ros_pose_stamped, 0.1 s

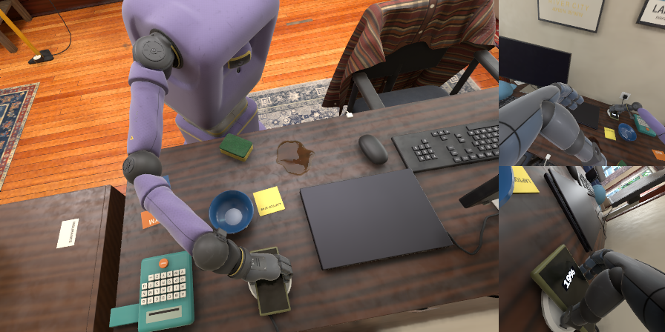R 685 -528 29, 29 -23 -93, 71 70 5, 67, tips 17 -2 106, 26 80 107, 7 80 107. L 496 39 453, -20 -75 -64, -98 21 6, 83, tips 17 11 104, 26 -92 107, 7 -92 107. Camera 737 -581 713, -35 36 -87, 81 58 -9
right_pose: {position: {x: 0.6851, y: -0.5281, z: 0.0290}, orientation: {x: 0.384, y: 0.905, z: -0.050, w: 0.179}}
right_gripper: {position: 0.0665}
right_thumb: {thumb_x: 0.0171, thumb_y: -0.0022, thumb_z: 0.1058}
right_index: {index_x: 0.0263, index_y: 0.0800, index_z: 0.1065}
right_middle: {middle_x: 0.0072, middle_y: 0.0799, middle_z: 0.1065}
left_pose: {position: {x: 0.4960, y: 0.0388, z: 0.4527}, orientation: {x: 0.577, y: -0.696, z: 0.247, w: 0.348}}
left_gripper: {position: 0.0826}
left_thumb: {thumb_x: 0.0167, thumb_y: 0.0108, thumb_z: 0.1042}
left_index: {index_x: 0.0263, index_y: -0.0917, index_z: 0.1066}
left_middle: {middle_x: 0.0072, middle_y: -0.0917, middle_z: 0.1066}

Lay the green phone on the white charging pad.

right_pose: {position: {x: 0.6848, y: -0.5284, z: 0.0291}, orientation: {x: 0.384, y: 0.905, z: -0.050, w: 0.179}}
right_gripper: {position: 0.0526}
right_thumb: {thumb_x: 0.0181, thumb_y: 0.0088, thumb_z: 0.1068}
right_index: {index_x: 0.0263, index_y: 0.0720, index_z: 0.1065}
right_middle: {middle_x: 0.0072, middle_y: 0.0759, middle_z: 0.1065}
left_pose: {position: {x: 0.4960, y: 0.0388, z: 0.4528}, orientation: {x: 0.577, y: -0.695, z: 0.247, w: 0.349}}
